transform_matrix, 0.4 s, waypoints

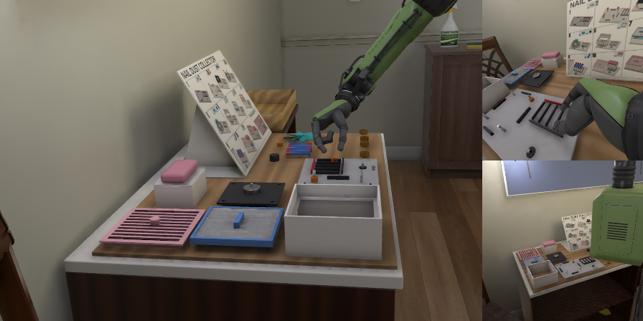R 236 -545 843, 35 62 -70, 83 -55 -7, 14, tips 15 27 124, 15 67 126, 6 43 74, -10 40 66. Base. Camera 1127 474 1238, -50 -81 -30, -84 54 -6
matrix: 0.431 0.831 0.352 0.236 0.557 -0.552 0.620 -0.545 0.710 -0.071 -0.701 0.843; gripper: 0.014; thumb: 0.015 0.027 0.124; index: 0.015 0.067 0.126; middle: 0.006 0.043 0.074; ring: -0.010 0.040 0.066
base: 0.000 0.000 0.000

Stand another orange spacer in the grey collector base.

matrix: 0.485 0.774 0.407 0.239 0.515 -0.629 0.582 -0.546 0.706 -0.073 -0.704 0.823; thumb: 0.015 0.026 0.124; index: 0.014 0.067 0.125; middle: 0.006 0.044 0.075
